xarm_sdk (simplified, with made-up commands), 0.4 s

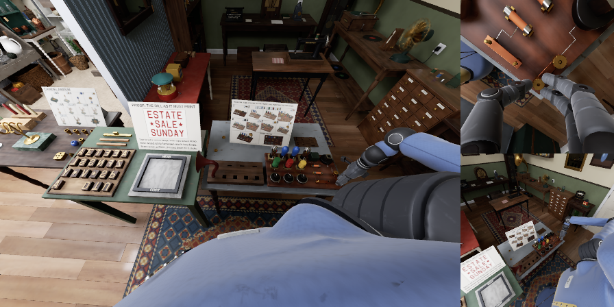R 261 -753 70, 0 0 -100, 25 -97 0, 15, tips 0 -20 176, 15 18 178, -15 17 178. Base. Head -20 54. Camera 119 -36 876, 55 -19 -81, -34 -94 -1
arm.set_servo_cartesian([261.1, -752.9, 70.3, -179.9, 0.1, 14.6])
arm.set_gripper_position(85)
arm.move_thumb(0.0, -20.2, 176.2)
arm.move_index(15.2, 18.2, 178.3)
arm.move_middle(-15.2, 17.0, 178.2)
base.move(0.0, 0.0, 0.0)
head.move(-20.1, 54.4)

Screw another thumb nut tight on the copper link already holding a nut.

arm.set_servo_cartesian([259.7, -754.1, 71.2, -179.7, 0.0, 45.9])
arm.set_gripper_position(118)
arm.move_thumb(0.0, -22.1, 176.2)
arm.move_index(15.2, 20.7, 178.2)
arm.move_middle(-15.2, 21.3, 178.2)
